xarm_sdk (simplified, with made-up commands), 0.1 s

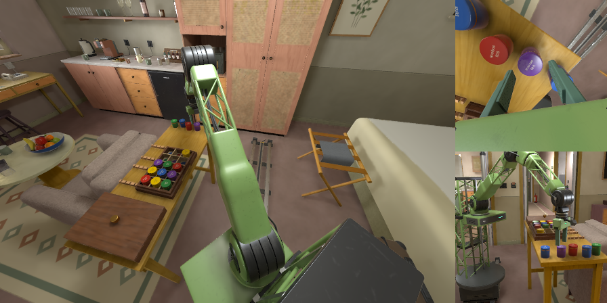R 991 -258 78, 1 0 -100, -8 -100 0, 64. Base. Camera 6 147 754, 58 -42 -70, -59 -81 0
arm.set_servo_cartesian([991.0, -258.4, 78.2, 180.0, -0.3, -4.6])
arm.set_gripper_position(524)
base.move(0.0, 0.0, 0.0)

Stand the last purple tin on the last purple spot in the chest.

arm.set_servo_cartesian([991.3, -257.9, 71.9, 180.0, -0.4, -4.6])
